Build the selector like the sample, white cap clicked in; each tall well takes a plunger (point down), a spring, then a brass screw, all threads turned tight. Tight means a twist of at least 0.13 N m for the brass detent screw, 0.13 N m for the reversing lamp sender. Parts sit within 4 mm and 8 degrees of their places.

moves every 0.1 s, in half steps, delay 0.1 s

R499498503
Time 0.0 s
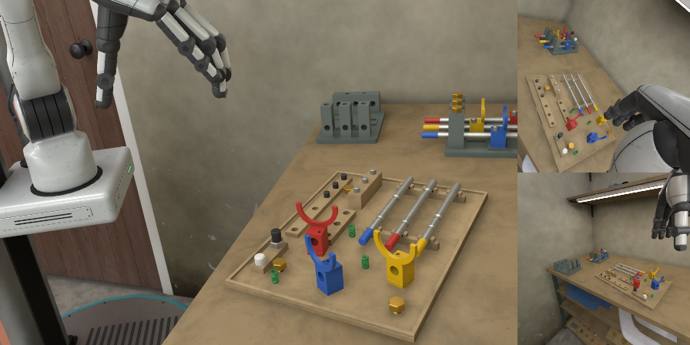C525 R461545437501600500600499505136t521485675i530648677m506649678r482650673l460647646e382498522

Ri499500500m500498500
Ri497500500m500473498r500485502l500497502
Ri494500500m501437479r501441491l502469509
Ri493500499m502423446r502416458l509424494
Rm503445439r503430425l510414454
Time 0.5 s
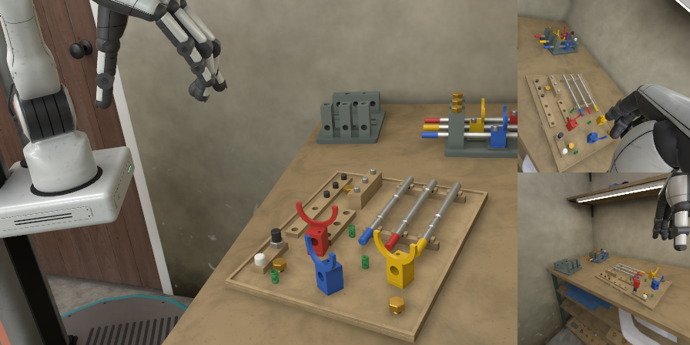C525 R461545437501600500600499505110t521484675i524647677m507584654r483588660l464608655e382498522

Rm502478457r502470440l506446436
Rm501496484r501494471l501487452
Rm500499491r501500495l499502479
Rm500500494r501500497l501500495
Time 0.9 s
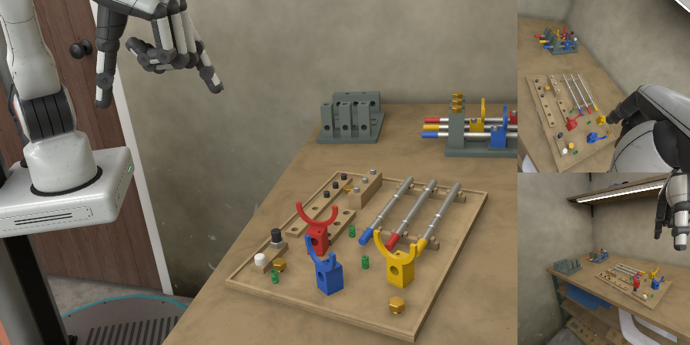C525 R461545437501600500600499505097t521484675i522643678m509562610r485556600l469555589e382498522

Rr500501493l501500495 B504499495
B514496484
Rr500500497l501501498 B527491469
Rr500500499 B539486455
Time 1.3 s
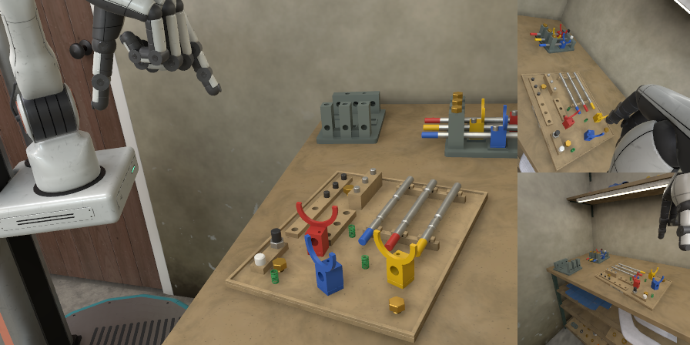C525 R461545431501600500600499500097t521484675i522643678m509562606r486557594l470555585e387498519

B548482445
B554480437
B555479434
B554480436
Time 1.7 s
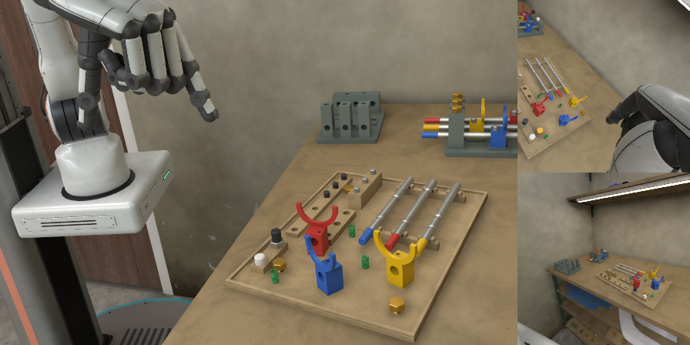C525 R460545401501600500598499479097t521484675i522643678m509562606r486557594l470556585e403498505

B549482441
B542485450
B531489463
B518494478
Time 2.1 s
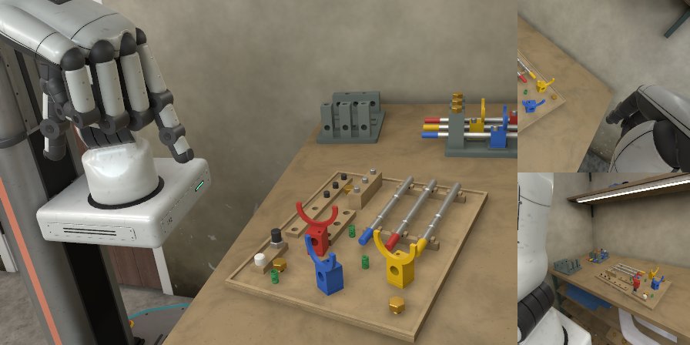C525 R456545383501600500594499467097t521484675i522643678m509562606r486557594l470556585e415498491

hold
hold
hold
hold
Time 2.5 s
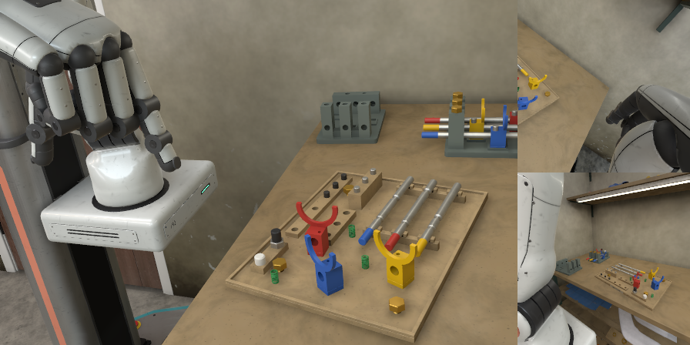C525 R455545382501600500594499466097t521484675i522643678m509562606r486557594l470556585e415498490

R505508511500506500500t500501500i499500500
R510516522500514500500t500507501i500495500
R514522531498520501500t500512501i500490500
R516528534498522501500t500515501i500489500
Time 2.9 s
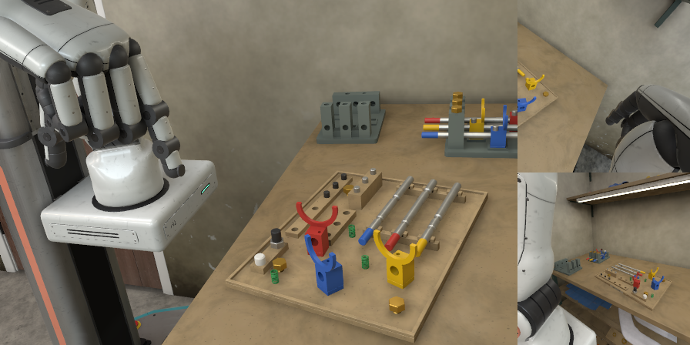C525 R457549385501600500590499457087t522491676i522637678m509562606r486557594l470556585e416496497

R522536543498528501500t500513500i500490499
R525542548498532501500t500513500i500489500
R526542552497534499500t500513500i500489500
R526544552497534499500t500513500i500487500
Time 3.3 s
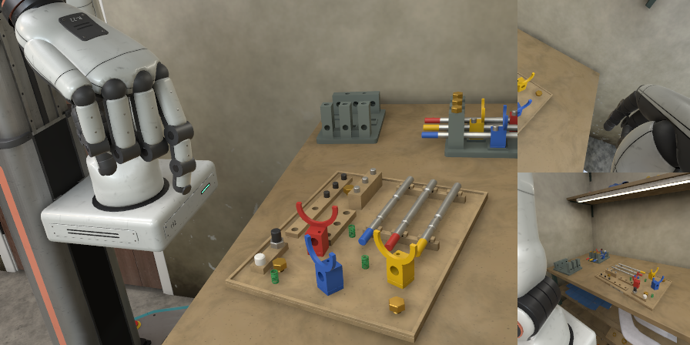C525 R462558395501600500578499437062t522509677i522622678m509562606r486557594l470556585e415493514

R528546551498536501500t500511500i500488495
R528548551498536501500t500509496i500488488
R528546551498534501500t500509490i502488480
R527544549500534500500t501510482i502490484
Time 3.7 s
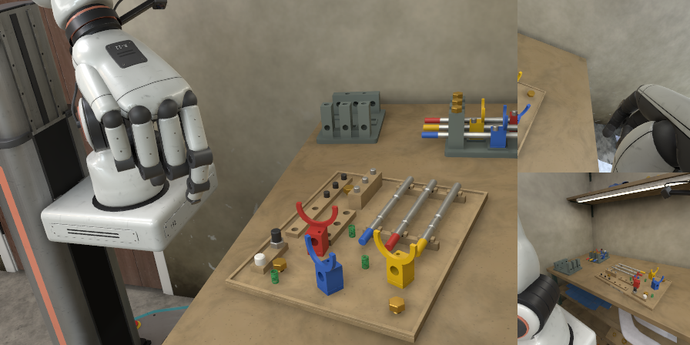C525 R468568406501600499557499418039t522523672i522604665m509562606r486557594l470556585e412492528

R526544547500534500500t501506487i502490491
R525544548500532500500t500503491i501490498
R524540546500530500500t501507494i501495500
R525542544500532500500t501511495i500496500
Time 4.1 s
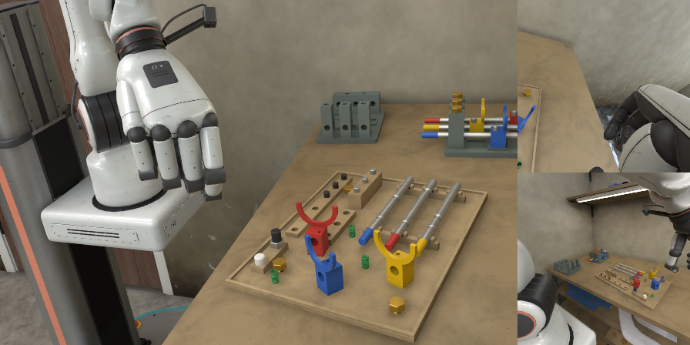C525 R473578416501600500535499406025t523531657i524593657m509562606r486557594l470556585e407493534

R526542543500532500500t502510497
R526546547500534500500t499497501i500498499
R526546547500534500500t500497500i500499500
R528548546500534500500t500503500
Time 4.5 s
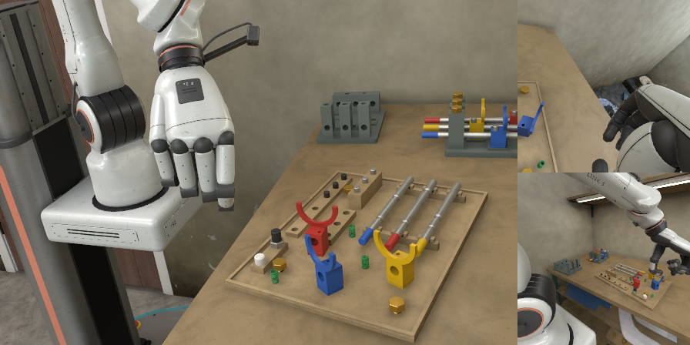C525 R479588426501600499510499400020t523536655i525592656m509562606r486557594l470556585e404493533

R529550548501536502500t501505498i500497499l500500499
R527550549503538501500t501511497i501491496m500500496r500500496l500500497
R527550549502536499500t500502500i500499500m501500500r500499500l500499500
R526552547502534499500t500503499i500497499m500500499r500500499l500500499
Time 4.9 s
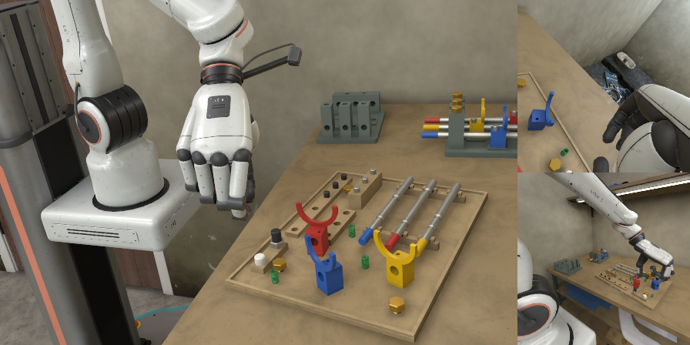C525 R485599437501600498482498402008t524545653i525587654m509562603r486557592l470555583e409492525

R525552546503534501500t500498502i499504502m500500503r500500502l500500502
R525548544503532501500
R520542539502530499500t500498501
R517540532504526498500i500501500
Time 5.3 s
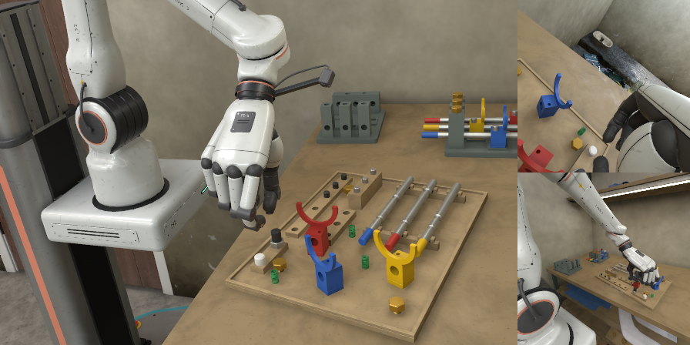C525 R491610447500600498458498409012t524543655i525590656m509562606r486557594l469555585e420492519

R514534525504520500500
R508530518504512500500
R505522511502506499500
R501510502
